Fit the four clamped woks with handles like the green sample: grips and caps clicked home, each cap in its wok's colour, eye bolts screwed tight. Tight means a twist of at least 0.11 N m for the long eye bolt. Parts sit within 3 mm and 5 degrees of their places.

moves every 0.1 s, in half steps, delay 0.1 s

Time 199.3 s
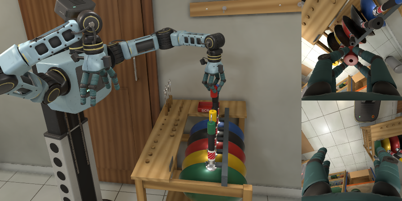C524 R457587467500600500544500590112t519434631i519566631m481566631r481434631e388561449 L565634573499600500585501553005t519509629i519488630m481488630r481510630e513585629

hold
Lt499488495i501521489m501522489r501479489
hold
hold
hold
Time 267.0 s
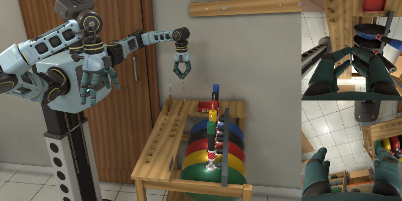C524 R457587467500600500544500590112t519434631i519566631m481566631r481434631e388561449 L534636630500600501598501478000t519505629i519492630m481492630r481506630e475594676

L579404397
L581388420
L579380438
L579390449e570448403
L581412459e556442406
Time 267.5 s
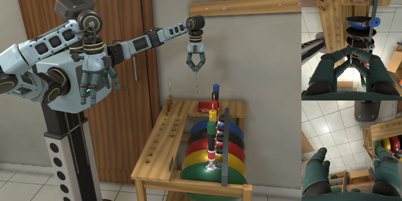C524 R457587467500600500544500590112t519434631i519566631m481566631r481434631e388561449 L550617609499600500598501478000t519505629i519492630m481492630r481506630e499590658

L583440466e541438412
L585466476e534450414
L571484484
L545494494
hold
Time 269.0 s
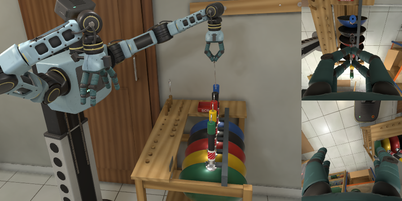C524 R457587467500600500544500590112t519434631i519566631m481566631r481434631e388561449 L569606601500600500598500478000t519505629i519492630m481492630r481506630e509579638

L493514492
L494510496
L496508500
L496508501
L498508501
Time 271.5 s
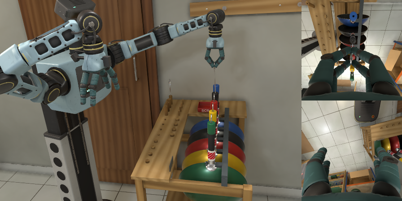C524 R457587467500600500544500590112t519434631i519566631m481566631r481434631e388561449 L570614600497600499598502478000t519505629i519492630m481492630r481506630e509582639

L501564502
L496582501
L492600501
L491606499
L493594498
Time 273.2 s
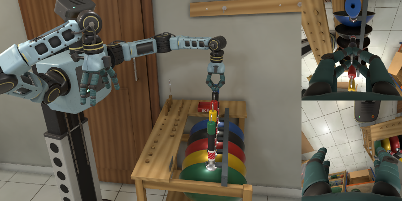C524 R457587467500600500544500590112t519434631i519566631m481566631r481434631e388561449 L570644600496600499597504477000t518506630i519495629m481493630r481507630e509593643

L497500497501594491500m500520489
L497500497500602496500
L496500500499598498500t500489495i500518489e500494500
L496500500500574500500
hold
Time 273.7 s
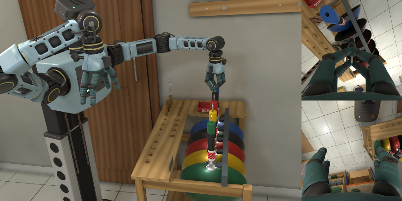C524 R457587467500600500544500590112t519434631i519566631m481566631r481434631e388561449 L571644600500600500568500427000t519503629i519495629m481494629r481505629e508593644

L497500499500518500500
hold
hold
hold
L499500503495492491500m500518490r500482490
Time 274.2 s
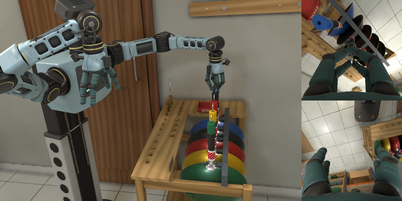C524 R457587467500600500544500590112t519434631i519566631m481566631r481434631e388561449 L570644599500600500553500415000t520503629i519496629m481495629r481504629e508593644

L498500505491484482500t499497497i500510494m500510494r500491494
L497500508488476475500t499511501i500493500m500494500r500507500
L495500510488474473500t499520502i500482502m500483502r500519502
L496500512487472471500t499520502i500479502m500481502r500520502
L494500513489472470500i500485502m500485502r500516502
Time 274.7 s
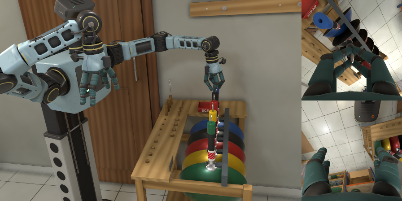C524 R457587467500600500544500590112t519434631i519566631m481566631r481434631e388561449 L570644600512599496561489421007t520513630i519490629m481489630r481510629e504593651

L489498515491474471500t499504501m500493501r500507501
L486498514491474471500t499500500i500498500m500498500r500502500
L482500515491474471500
L480500514494474472500
L472500506497474480500
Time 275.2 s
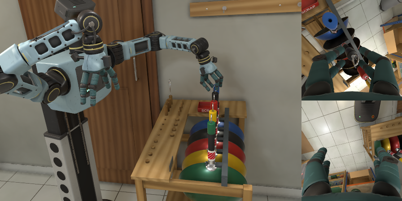C524 R457587467500600500544500590112t519434631i519566631m481566631r481434631e388561449 L569644603533594493570470435032t518524631i519476631m481476631r481525631e497594661

L466498500498472488500
L469498508499470496500
L477500519500470500500r500498500
L493500533500470500500
L508498538500470500500r500495499
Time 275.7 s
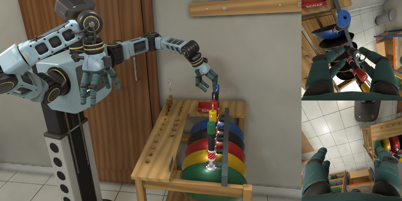C524 R457588467500600500544500590112t519434631i519566631m481566631r481434631e388561449 L564644605542591499579463451032t518524631i519476631m481476631r481528632e492595665

L519498533500470500500r500494499
L526498522500468500500
L523502500500468500500
L514502475500468500500r500504501
L498500456500470500500r500505501
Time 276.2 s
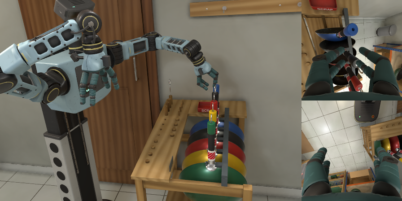C524 R457587467500600500544500590112t519434631i519566631m481566631r481434631e388561449 L567644610542591508588463469032t518524631i519476631m481476631r481519630e494595663

L486498446500472500500r500506501
L473498450500476500500r500505501
L465498460500482500500r500503501
L465498486
L469498509r500497500
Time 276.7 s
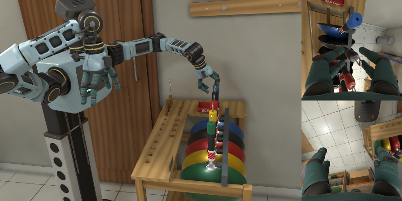C524 R457587467500600500544500590112t519434631i519566631m481566631r481434631e388561449 L565644602539591516592463487032t518524631i519476631m481476631r481528632e500595656

L483498534r500495499
L496498546r500493498
L511498547r500493498
L524498540r500495499
L529500519
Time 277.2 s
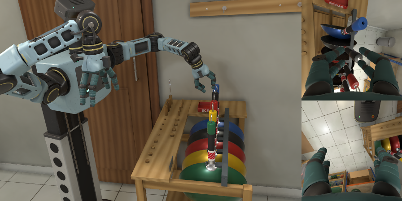C524 R456588466500600500545500590112t519434631i519566631m481566631r481434631e388561449 L562644606539591517592463488032t518524631i519476631m481476631r481521630e497595660

L528502494r500503501
Re500500500 L515502466r500505501e525494471
L501500452r500507502
L484498453r500507502
L472498461
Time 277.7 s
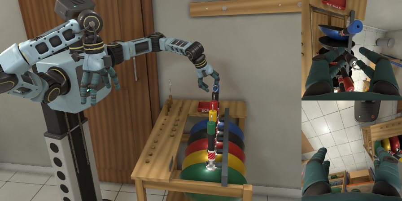C524 R457587467500600500544500590112t519434631i519566631m481566631r481434631e388561449 L567644606538591517592463489032t518524631i519476631m481476631r481522631e500595657

L466498483
L469498508
L480498533r500496499
L494498547r500494499
L510498548r500493499
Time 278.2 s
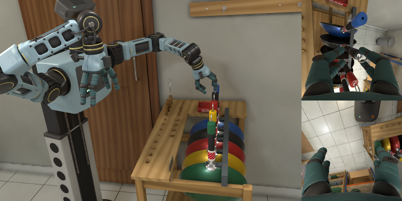C524 R457588467500600500544500590112t519434631i519566631m481566631r481434631e388561449 L562644602539591517592463488032t518524631i519476631m481476631r481529632e499595658

L523498543r500495499
L529500521
L528502496
L518502470r500505501
L504500454r500506501
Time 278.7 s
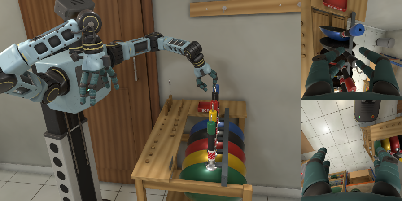C524 R457587467500600500544500590112t519434631i519566631m481566631r481434631e388561449 L566644609539591517592463488032t518524631i519476631m481476631r481519630e498595660

L486500452r500506501
L474498459r500504501
L467498480
L468496506
L478498532r500496499
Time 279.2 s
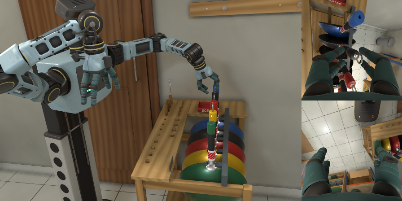C524 R457588467500600500544500590112t519434631i519566631m481566631r481434631e388561449 L564645601539591517592463489032t518524631i519476631m481476631r481529632e501595656

L492498546r500494499
L508498548
L521498543r500495499
L528500524500498500500
L530502499
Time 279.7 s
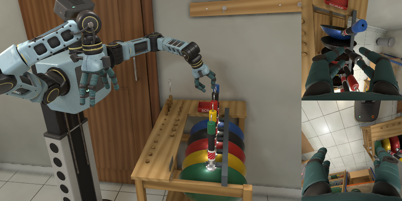C524 R456587466500600500544500590112t519434631i519566631m481566631r481434631e388561449 L563644607539591517592463488032t518524631i519476631m481476631r481520630e497595661

L520502473r500504501
L505500457r500505501
L493498458r500506501
L485498465r500505501e515494484
hold
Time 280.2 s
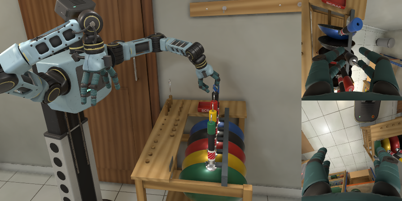C524 R457587467500600500544500590112t519434631i519566631m481566631r481434631e388561449 L567645604539591517592463489032t518524631i519476631m481476631r481525631e500595657

hold
Lr500496500
Lr500494499
Lr500492499
Lr500491498
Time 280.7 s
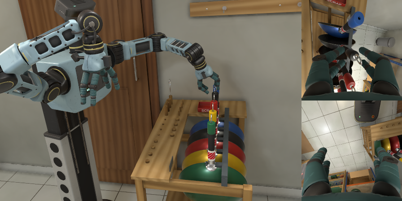C524 R457587467500600500544500590112t519434631i519566631m481566631r481434631e388560449 L566645602539591517592463489032t518524631i519476631m481476631r481530632e501595656

L500494496497494508500t500496500i500504500m500505500r500497499
L511486489489480521500r500498499
L520476486480460533500t500496500i500504500m500505500r500499499
L527468486474440538500t500496500i500504500m500505500
L524472491467426538500t500496500i500504500m500505500
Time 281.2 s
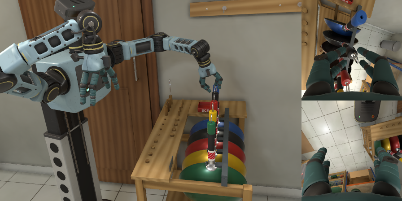C524 R457587467500600500544500590112t519434631i519566631m481566631r481434631e388560449 L568643600525596515597474504023t518520631i519480631m481481631r481528631e504594652

L518478497464418535500t500496500i500504500m500505500
L509488501468414527500t500496500i500504500m500505500
L503494503478414515500t500496500i500504500m500505500
L499496503489414506500t500496500i500504500m500505500
L498496501496414501500t500496500i500504500m500505500
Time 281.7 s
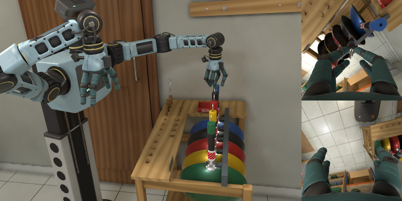C524 R457587467500600500544500590112t519434631i519566631m481566631r481434631e388560449 L570640599500600501580500560011t518513631i519486631m481488631r481528631e508594644

Re503500503 L497502499500414500500t500496500i500504500m500505500e501496497
L497512499502414499500t500496500i500504500m500505500
L498520501502428499500t500496500i500504500m500504500
L496524501500454500500t500496500i500504500m500503500
L496522501500496500500t500496500i500504500
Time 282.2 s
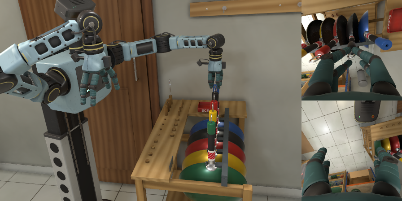C524 R457587467500600500545500590112t519434631i519566631m481566631r481434631e388560449 L570642599500600500534500594000t518507631i519491631m481495631r481528631e508594644

L498516501500540500500t500497499i500505498m500505498r500494499
L498508501500584500500t500485492i500523487m500523486r500474492
L498502501499618498500t500498500i500504500m500499500r500496500
L498498501499640498500m500494503r500499501
L498498501500652500500t500501500i500502500r500500502
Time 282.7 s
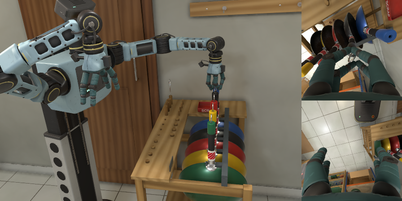C524 R457587467500600500544500590112t519434631i519566631m481566631r481434631e388560449 L570644599500600500570500572000t519504631i519492632m481503628r481519629e508595644

L501500502500656500500t500501500
L500500500500656500500r500497500
L500500500500646500500t499501501i500505498r500496500
Re500500500 L501498502500630500500i500507498r500496500e501494497
L501500502500598500500r500495500
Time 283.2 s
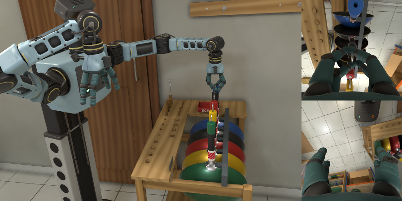C524 R457587467500600500544500590112t519434631i519566631m481566631r481434631e388560449 L570644599500600500597500474000t521498628i519488633m481504627r481518631e508595644

L501504502498558501500r500495500
Li500505498r500494500
Lr500495500
Lr500495500
Lt500486492i500525486m500519488r500479489
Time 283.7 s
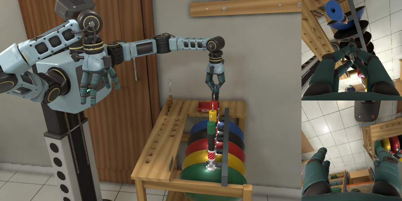C524 R457587467500600500544500590112t519434631i519566631m481566631r481434631e388560449 L570644600499600500582500443000t519504631i519490633m481497631r481512632e508595644

Lt500480488i500534478m500528481r500470482
L497496499t500490493i500524485m500516489r500480488
Lt500508500i500504495m500495499r500497496
L497494499t499519503i500490499m500480503r500509500
Lt499520503i500487499m500477503r500512501
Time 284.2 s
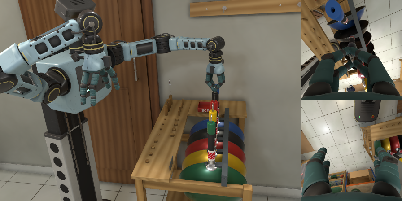C524 R457587467500600500544500590112t519434631i519566631m481566631r481434631e388560449 L570644599500600500582500443000t519503628i519490631m481499628r481510630e508595644

Li500488500r500512502
L498494501t500505501i500494500m500492501r500505501
L498472501t500501500i500499500m500498500
L497448503500498500500
L492438512500490500500m500501500
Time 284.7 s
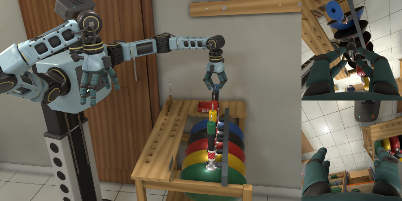C524 R457587467500600500544500590112t519434631i519566631m481566631r481434631e388560449 L571642599500600500582500443025t518520631i519479631m481479631r481521631e508594644

L484444525502476499500
L470470550502452499500
L458494576500428500500
L446514600500406500500
L439522615500390500500
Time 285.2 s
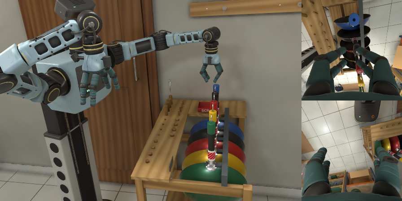C524 R457588467500600500544500590112t519434631i519566631m481566631r481434631e388560449 L566634608500600500595500469024t518520631i519479631m481480631r481521631e505592650

L433526624500382500500
L432528626501378502500
L430528627499378503500
L430526627499376503500
L430526627501376502500
